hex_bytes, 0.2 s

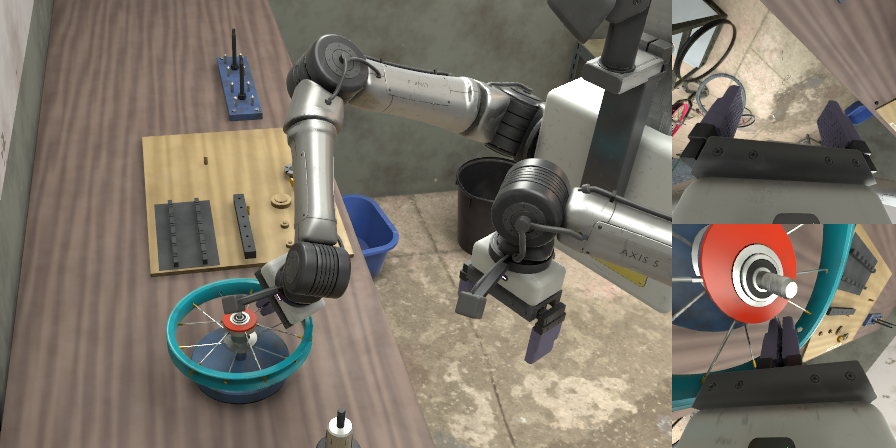R -59 893 997, -39 79 48, -53 -62 58, 3. L 230 690 748, 0 100 0, -64 0 77, 94. Base. Camera 1830, 3 60 80, 100 -5 0

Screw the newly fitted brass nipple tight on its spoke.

8017FE8028267FF7EDFEF800800800800800800000800800800
